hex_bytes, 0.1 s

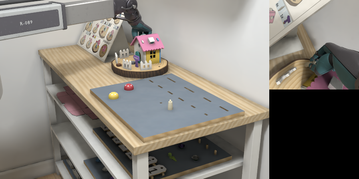R 13 430 1683, 1 100 -9, 55 7 83, 4, tips 17 36 122, 23 56 121, 6 56 123, -8 29 64, -17 31 56. Base. Camera 505, -1 36 93, 100 3 0

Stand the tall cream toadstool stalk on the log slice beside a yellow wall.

7F68187FD800800800FFF800800800800800800800800800800800800800800800800800800
